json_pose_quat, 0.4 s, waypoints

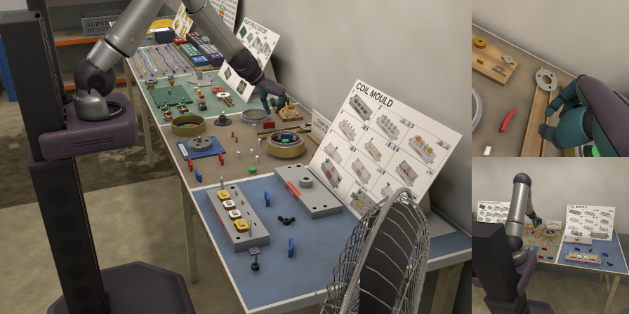R 630 81 88, 3 6 -100, 98 -21 1, 4, tips 15 33 124, 16 60 125, 6 44 74, -10 40 66, -21 39 59. Base. Camera 46 -1335 706, 26 85 -46, 95 -32 -4
{"arm": {"position": [0.630, 0.081, 0.088], "rotation": [0.014, -0.776, -0.630, -0.028], "gripper": 0.004, "thumb": [0.015, 0.033, 0.124], "index": [0.016, 0.060, 0.125], "middle": [0.006, 0.044, 0.074], "ring": [-0.010, 0.040, 0.066], "little": [-0.021, 0.039, 0.059]}, "base": [0.000, 0.000, 0.000]}

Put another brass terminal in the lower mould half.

{"arm": {"position": [0.721, 0.237, 0.083], "rotation": [0.000, -0.789, -0.614, 0.000], "ring": [-0.010, 0.040, 0.065]}}
